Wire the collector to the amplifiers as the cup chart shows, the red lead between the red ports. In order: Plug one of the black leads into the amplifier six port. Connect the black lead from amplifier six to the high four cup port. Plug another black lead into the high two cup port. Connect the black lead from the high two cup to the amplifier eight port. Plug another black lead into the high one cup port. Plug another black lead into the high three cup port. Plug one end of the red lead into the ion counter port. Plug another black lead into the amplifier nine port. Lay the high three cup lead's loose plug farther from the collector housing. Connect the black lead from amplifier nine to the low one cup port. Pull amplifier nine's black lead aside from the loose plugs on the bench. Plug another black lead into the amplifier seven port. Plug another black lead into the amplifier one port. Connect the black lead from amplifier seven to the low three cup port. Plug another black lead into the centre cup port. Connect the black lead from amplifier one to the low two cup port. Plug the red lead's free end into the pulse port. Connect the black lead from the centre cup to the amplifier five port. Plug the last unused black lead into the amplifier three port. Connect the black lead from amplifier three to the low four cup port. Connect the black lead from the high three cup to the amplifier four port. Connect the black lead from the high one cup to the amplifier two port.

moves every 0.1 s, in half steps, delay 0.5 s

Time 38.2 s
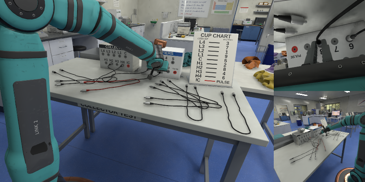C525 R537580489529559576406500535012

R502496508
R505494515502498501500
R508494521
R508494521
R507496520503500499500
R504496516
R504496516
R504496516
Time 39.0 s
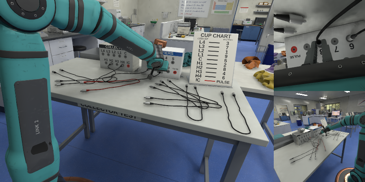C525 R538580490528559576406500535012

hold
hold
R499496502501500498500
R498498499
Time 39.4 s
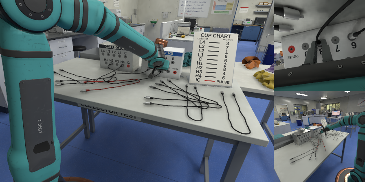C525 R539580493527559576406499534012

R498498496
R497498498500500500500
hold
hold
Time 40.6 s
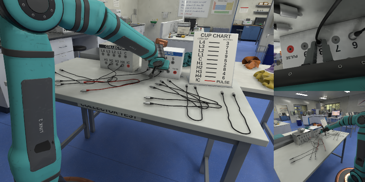C525 R539580494528559576406500535022

R446450466500488500500
R417446467500482500504
R388456478500476500500
R369470490500470500500
R359486503500468500500
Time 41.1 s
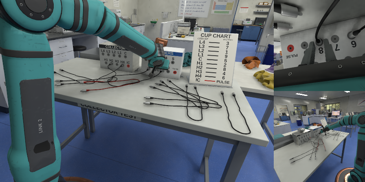C525 R538578493527559576406499534022

R356494513500466500500
R354500516500464500500
R354500519500462500500
R354502519501462503500
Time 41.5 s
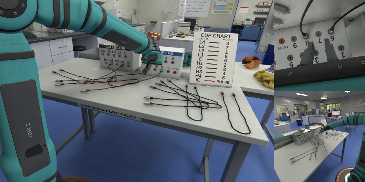C525 R524570488519559579403500524026

R353502521501460503500
R352502522501460503500
R353502521500460500500
R353504521500460500500
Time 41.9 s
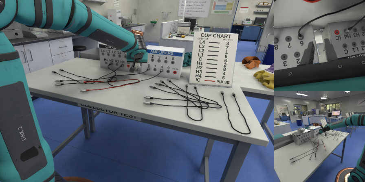C525 R499569491503559581400500504026

R353504521500458500500
R353504521501458503500
R354504519501458503500
R354504519501460503500
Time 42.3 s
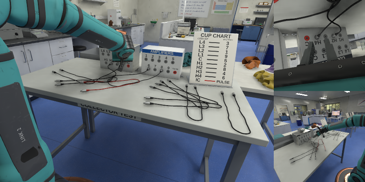C525 R474570495485559580402500481026

R356504520500460500500
R356506520499462502500
R356508520499462502500
R357508518501464503500
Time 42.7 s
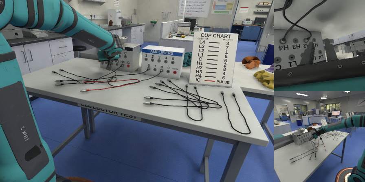C525 R449571499467559574409500458026

R357510518502464501500
R359512519502466501500
R363516519500470500500
R375520519499474502500
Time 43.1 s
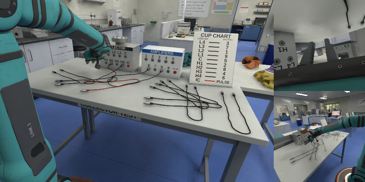C525 R424572502451559564421500439026

R396524515499478502500
R431520511501486503500
R464514507
R487506502
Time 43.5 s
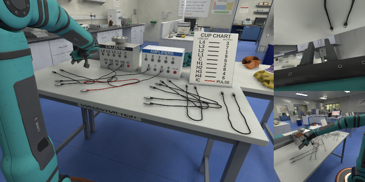C525 R400574506439559553435501424026

hold
hold
hold
hold
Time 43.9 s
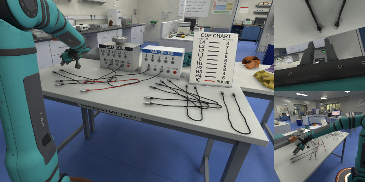C525 R383579509433559545444500417026

hold
R502498497
R504496498
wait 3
R484510507
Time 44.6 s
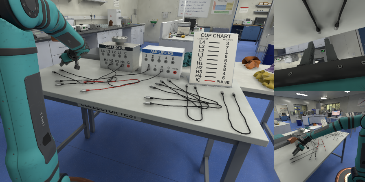C525 R382579509433559545445500417026

R469524514500498500500
R461536519
R468538516
R481534509
R491530504
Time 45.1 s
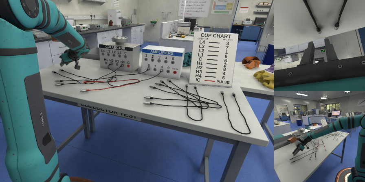C525 R383579509433559545445500417026

R497518501
R498510499
hold
hold
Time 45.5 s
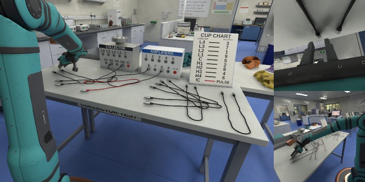C525 R377585512432559544445500416026

hold
R501496498500500500473
hold
hold
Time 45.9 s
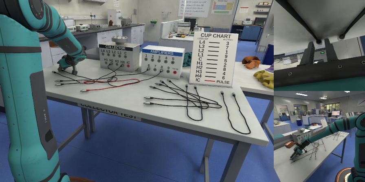C525 R376589513432559544445500416026

hold
hold
hold
R505476499500506500500
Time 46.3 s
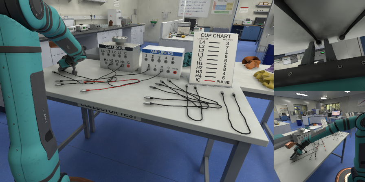C525 R375589513432559544445500416013

R512452500498512496500
R530434501495524492500
R549430503493534489500
R579444507490548489500
R605460511488558488500
R621474511488564488500
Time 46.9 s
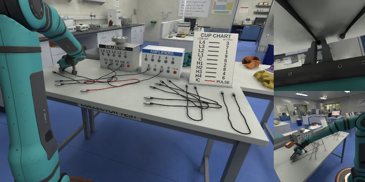C525 R376587513434559546443500418012

R627482509489568491500
R628486508494570494500
R629490506498570496500
R625492501504568498500
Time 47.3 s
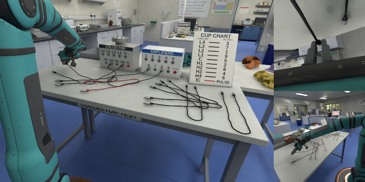C525 R388577514450566556424499435012

R622494498510566499500
R613500497513562498500
R604504496514554499500
R597508501515548497500
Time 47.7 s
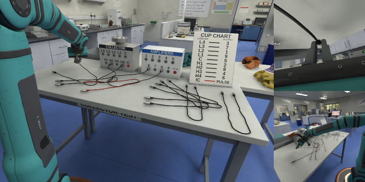C525 R407575516474571566406499465012

R587516514514544496500
R575522526514540496500
R556524535511530497500
R538522534509520496500
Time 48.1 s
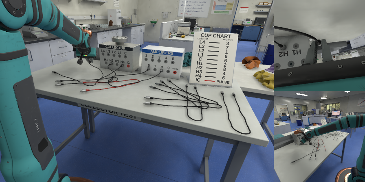C525 R427574516501568574400499503012

R519514523504512498500
hold
R502500501
hold
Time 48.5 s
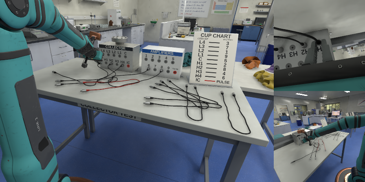C525 R442577519521561576404499528012

hold
R504496505501500498500
R506496513
R508496518501502498500
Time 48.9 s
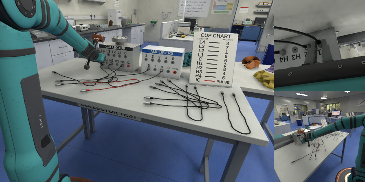C525 R445580523527559576406499535012

R508496521
R507496520
R508496518501500498500
R507496516
R508496514
